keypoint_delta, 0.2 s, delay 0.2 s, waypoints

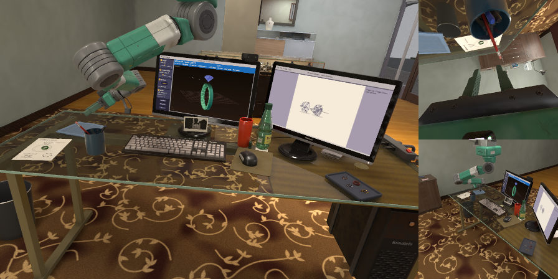R -471 353 1038, -81 55 -19, 21 -2 -98, 36. Base. Camera 528, 3 40 92, 100 -7 0

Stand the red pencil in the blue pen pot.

R523441505528536507528537507 B500500500
